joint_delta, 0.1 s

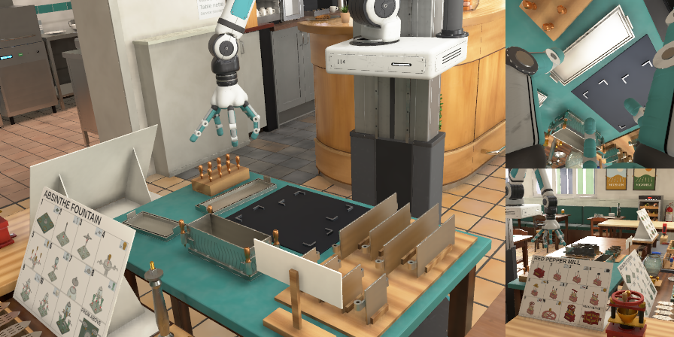R joints 34 33 118 0 30 -114, 440 -254 1041, 0 0 -100, 17 98 0, 105, tips 0 -61 147, 113 -37 129, 35 49 147, -35 49 147, -113 -37 129. Torso joints 885. Base. Camera 1497 718 1497, -71 -61 -37, -62 78 -9

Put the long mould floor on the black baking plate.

R500497500500503500501t500500500i500500500m500500500r500500500l500500500 T491 B500500500
